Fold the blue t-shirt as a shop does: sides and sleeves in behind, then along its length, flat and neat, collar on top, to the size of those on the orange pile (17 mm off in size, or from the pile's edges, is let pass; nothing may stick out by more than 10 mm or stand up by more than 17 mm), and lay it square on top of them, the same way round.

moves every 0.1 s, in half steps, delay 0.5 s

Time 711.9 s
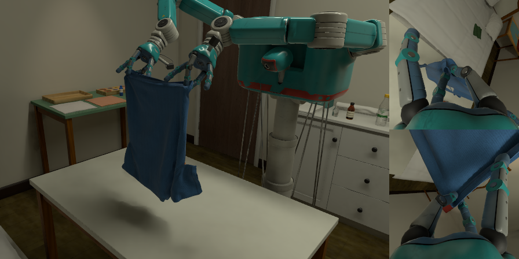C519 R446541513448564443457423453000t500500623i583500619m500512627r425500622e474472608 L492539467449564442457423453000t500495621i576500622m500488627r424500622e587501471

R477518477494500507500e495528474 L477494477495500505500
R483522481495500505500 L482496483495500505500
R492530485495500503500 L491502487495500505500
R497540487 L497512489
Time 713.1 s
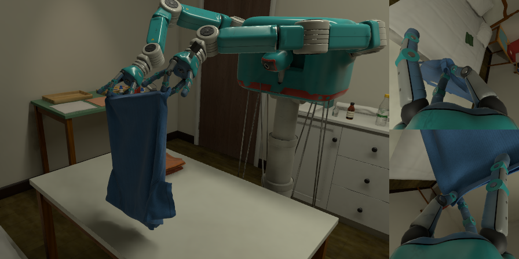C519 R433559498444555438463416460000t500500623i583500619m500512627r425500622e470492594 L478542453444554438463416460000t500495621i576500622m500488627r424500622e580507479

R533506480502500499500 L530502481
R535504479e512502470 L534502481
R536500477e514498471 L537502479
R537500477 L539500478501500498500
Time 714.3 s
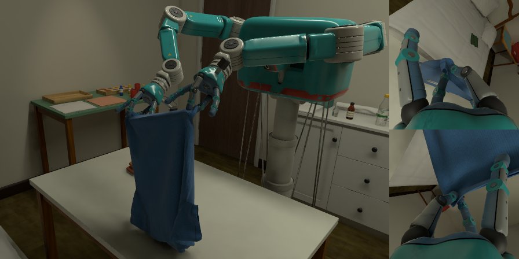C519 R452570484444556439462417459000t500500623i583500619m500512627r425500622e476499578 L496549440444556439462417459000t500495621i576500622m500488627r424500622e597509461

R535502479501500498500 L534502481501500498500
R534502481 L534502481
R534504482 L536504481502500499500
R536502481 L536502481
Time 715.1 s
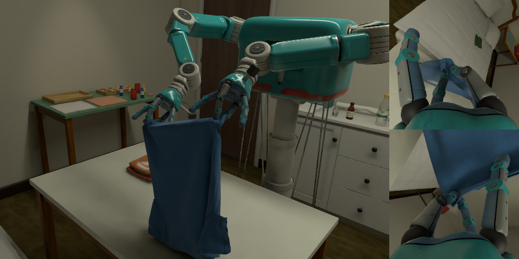C519 R468572474445558440461419457000t500500623i583500619m500512627r425500622e484502567 L512551429445558440461418457000t500495621i576500622m500488627r424500622e613508452

R536500481501500498500 L536502481
R533504484 L535504485
R531502484 L533502486501500498500
R531500486502500501500 L531502486
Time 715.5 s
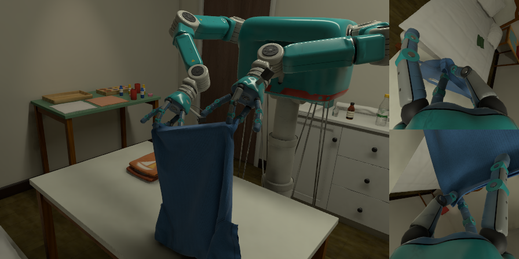C519 R476573469446560441460420456000t500500623i583500619m500512627r425500622e488504562 L520553425446559440460419456000t500495621i576500622m500488627r424500622e620508449

R526500489 L528502487
R524500490501500498500 L524500490
R517500492 L519498493502500501500
R512498495 L511498497
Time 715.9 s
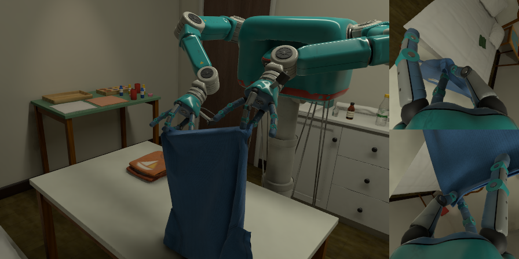C519 R484575465446560441459420456000t500500623i583500619m500512627r425500622e493505557 L527554421446560441460420455000t500495621i576500622m500488627r424500622e627507447

R506496500 L507498498
hold
hold
hold
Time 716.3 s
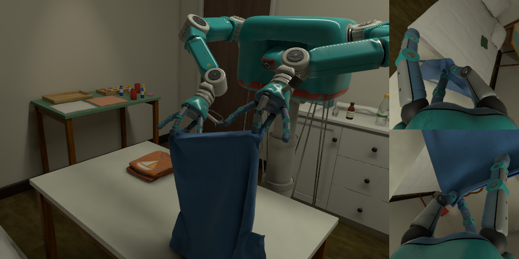C519 R489576462447562442458421455000t500500623i583500619m500512627r425500622e497507554 L533555417447561441459421455000t500495621i576500622m500488627r424500622e633507445

hold
hold
hold
hold
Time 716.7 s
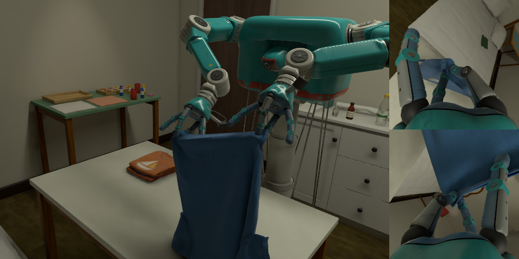C519 R491576461447562442458421455000t500500623i583500619m500512627r425500622e498507553 L535555417446561442459421454000t500495621i576500622m500488627r424500622e635507445

hold
hold
hold
hold
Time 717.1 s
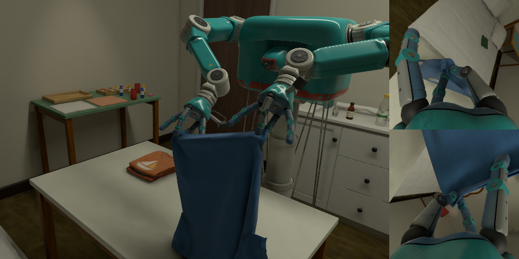C519 R491576461447562442458421455000t500500623i583500619m500512627r425500622e498507553 L535555417446561442459421454000t500495621i576500622m500488627r424500622e634507445

hold
hold
hold
hold
hold
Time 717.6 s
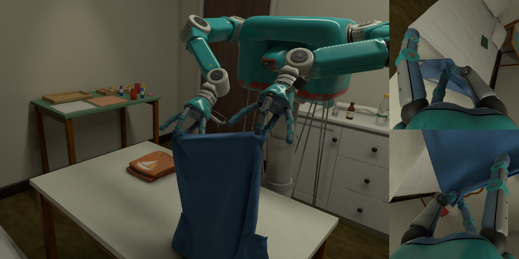C519 R491576461447562442458421455000t500500623i583500619m500512627r425500622e498507553 L535555417446561442459421454000t500495621i576500622m500488627r424500622e634507445

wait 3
R505502504 L505498504
R509508505 L509500507501500498500
R514514508502500501500 L512504510e504494499
R518518509502500499500 L515506514501500498500
R520522512e508508494 L516506517502500499500
R521526514502500499500 L518510517503500497500
R522528517503500497500 L519512520
R521530520503500497500 L519514522503500497500
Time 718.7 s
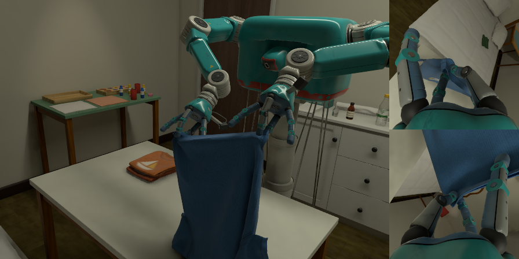C519 R492577462447562442458421455000t500500623i583500619m500512627r425500622e499508553 L536556417447562442458422454000t500495621i576500622m500488627r424500622e635507445

R521530522502500499500 L518516524
R521528522502498499500 L518516526503500497500
R519528522503500497500 L518518524
R516526523503500497500 L516518523503498497500e500500500
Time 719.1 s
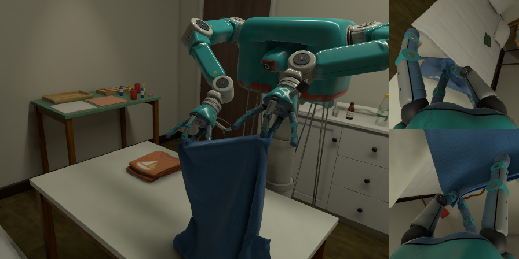C519 R496583464448564443457423453000t500500623i583500619m500512627r425500622e500510552 L539559421448564443457423453000t500495621i576500622m500488627r424500622e637507445

R516528525503500497500 L513520527503500497500
R511526526505500497500e499508502 L513518528503500497500
R510526530505500497500e497506503 L513522528505500495500
R510524530504500495500 L509522527505500495500
